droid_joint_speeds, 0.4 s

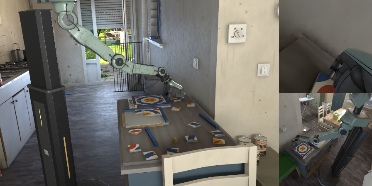R joints 26 41 36 -15 -42 24, 739 -346 21, 0 -1 -100, 73 -68 1, 34, tips 20 19 135, 21 93 136, 8 52 89, -14 49 80. Torso joints 787. Base. Camera -811 -1398 617, 70 65 -27, 67 -74 -5

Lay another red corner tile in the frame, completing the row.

[0.00, 0.06, -0.17, -0.04, 0.10, 0.06, 0.86, -0.002, 0.005, 0.007, 0.000, -0.009, 0.004, 0.000, 0.000, -0.005, 0.000, 0.000, -0.006, 0.000, 0.000, 0.000, 0.000]
